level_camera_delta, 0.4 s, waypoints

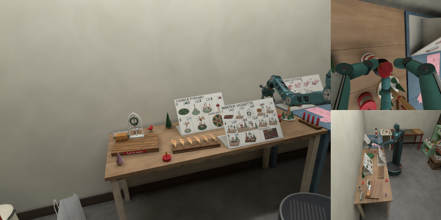R 871 642 1670, 40 84 36, 89 -27 -37, 33, tips 0 -25 152, 22 13 152, -21 12 152. Base. Camera 783, -4 36 93, 100 10 0

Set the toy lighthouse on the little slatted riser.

R500500500500500500493t500508500i494497500m497501500 B500500500
